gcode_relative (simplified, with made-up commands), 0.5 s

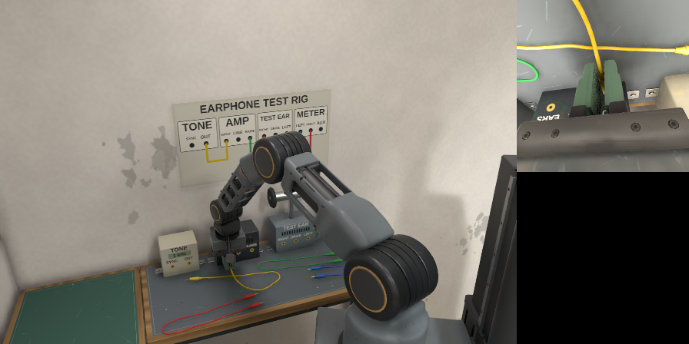R 456 -394 823, 4 -7 -100, 88 48 0, 8. Base. Camera 170 579 1526, 18 -91 -38, -98 -18 -3

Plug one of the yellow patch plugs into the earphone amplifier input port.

G91 G1 X6.2 Y-10.3 Z-0.2 A-0.1 B-0.4 C0.0 S0.3
